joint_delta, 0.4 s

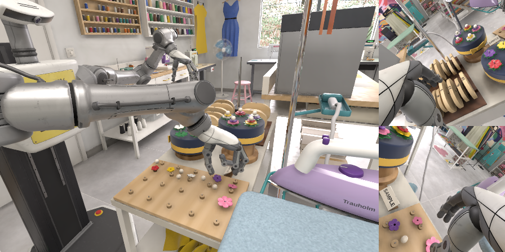R joints 91 37 -83 74 -104 52 -139, 724 13 114, -1 0 -100, 92 39 -1, 49, tips 13 18 134, 25 83 135, 7 83 135, -11 43 71. L joints -10 78 50 114 -94 96 -168, 403 502 270, 0 0 -100, -100 0 0, 104, tips 9 10 133, 25 -112 135, 6 -113 135, -11 -113 131. Torso joints 581. Base. Camera 831 -468 452, -36 85 -38, 93 37 -5

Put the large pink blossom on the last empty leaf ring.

R463498479480457474543501t500500500i500500500r500500500 L500500500500500500499500 B500500500
